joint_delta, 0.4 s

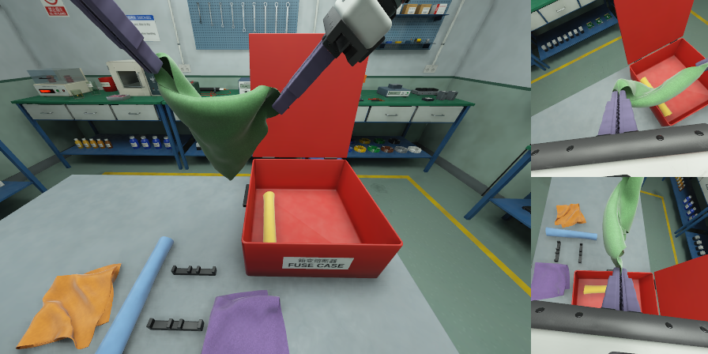R joints 159 19 -143 86 -4 55 -59, 499 -29 1234, 27 57 -77, 96 -18 21, 2. L joints 132 45 -81 91 -80 93 29, 511 195 1298, 61 -19 -77, -37 -93 -5, 2. Torso joints 332. Base. Head 0 36. Camera 157 0 1317, 81 0 -59, 0 -100 0

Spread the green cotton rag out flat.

R515472555411323660591498 L432542516579522411470501 E500501
